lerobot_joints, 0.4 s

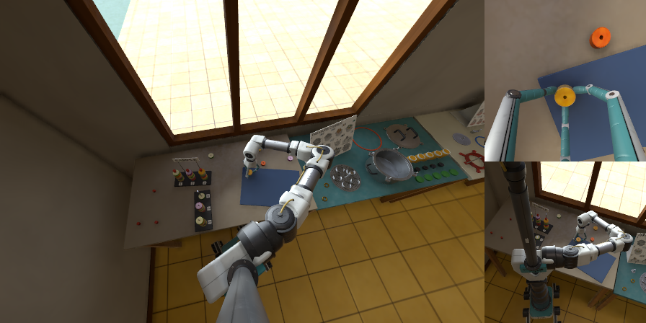R joints 67 75 -85 107 -102 75 28, 413 -358 32, 0 0 -100, -100 -9 0, 38, tips 0 -25 199, 21 12 199, -22 13 199. Torso joints 447. Base. Camera 33 -48 1094, 40 -26 -88, -55 -83 0
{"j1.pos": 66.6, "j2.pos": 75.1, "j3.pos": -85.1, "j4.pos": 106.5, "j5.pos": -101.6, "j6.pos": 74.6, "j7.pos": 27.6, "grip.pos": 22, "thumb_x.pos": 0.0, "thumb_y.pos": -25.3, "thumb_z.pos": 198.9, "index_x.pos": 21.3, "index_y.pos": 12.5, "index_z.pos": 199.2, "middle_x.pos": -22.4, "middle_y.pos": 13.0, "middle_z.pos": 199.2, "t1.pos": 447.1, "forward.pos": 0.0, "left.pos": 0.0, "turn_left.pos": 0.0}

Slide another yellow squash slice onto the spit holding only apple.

{"j1.pos": 72.0, "j2.pos": 67.3, "j3.pos": -83.6, "j4.pos": 111.8, "j5.pos": -100.8, "j6.pos": 83.0, "j7.pos": 39.5, "grip.pos": 13, "thumb_x.pos": 0.0, "thumb_y.pos": -15.6, "thumb_z.pos": 196.5, "index_x.pos": 8.5, "index_y.pos": 4.9, "index_z.pos": 195.7, "middle_x.pos": -9.2, "middle_y.pos": 5.2, "middle_z.pos": 195.6, "t1.pos": 446.9, "forward.pos": -0.1, "left.pos": -0.1, "turn_left.pos": 0.0}
